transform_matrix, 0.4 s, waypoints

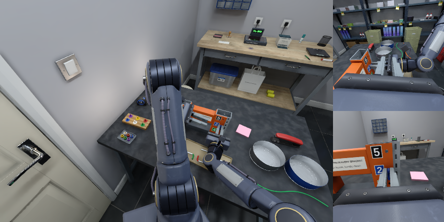R 418 469 122, 65 76 -1, 76 -65 0, 7. L 297 459 218, 79 -57 -20, -61 -78 -16, 17. Camera -5 82 729, 20 69 -70, 96 -28 0
right matrix: 0.007 0.760 0.650 0.418 0.014 -0.650 0.760 0.469 1.000 0.004 -0.015 0.122; gripper: 0.007
left matrix: 0.065 -0.605 0.794 0.297 -0.252 -0.779 -0.574 0.459 0.965 -0.163 -0.203 0.218; gripper: 0.017

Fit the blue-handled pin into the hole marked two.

right matrix: 0.006 0.759 0.651 0.419 0.013 -0.651 0.759 0.469 1.000 0.004 -0.014 0.121; gripper: 0.020
left matrix: 0.064 -0.605 0.794 0.297 -0.253 -0.779 -0.573 0.459 0.965 -0.164 -0.203 0.218
